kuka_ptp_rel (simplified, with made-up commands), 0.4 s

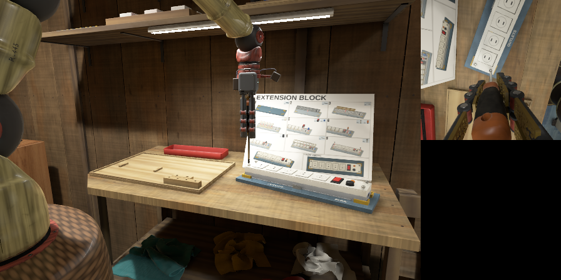R joints 4 23 23 72 0 62 -121, 697 -48 965, 0 0 -100, -89 -45 0, 27. Torso joints 140. Base. Camera -48 -530 1130, 74 64 -21, 65 -76 -2

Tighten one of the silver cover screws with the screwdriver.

PTP_REL {A1 -0.09, A2 0.32, A3 0.08, A4 -0.10, A5 -0.35, A6 -0.08, A7 -0.39}
GRIP(0.0)
